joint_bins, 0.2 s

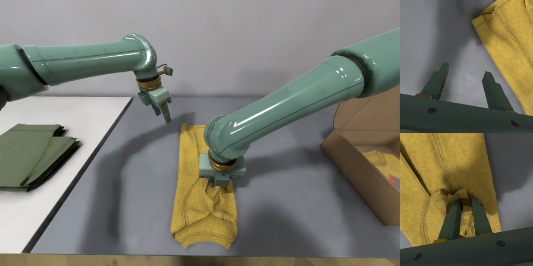R joints 132 15 -122 123 120 -67 118, 397 -55 28, 0 -1 -100, -5 -100 1, 19. L joints 120 28 -102 80 133 -98 36, 615 139 116, 6 -7 -100, -70 -71 1, 55. Torso joints 190. Base. Head 0 45. Camera 217 0 424, 71 0 -71, 0 -100 0

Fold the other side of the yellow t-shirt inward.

128 127 129 127 129 128 128 38 128 128 128 128 128 128 128 127 128 128 128 128 128 128
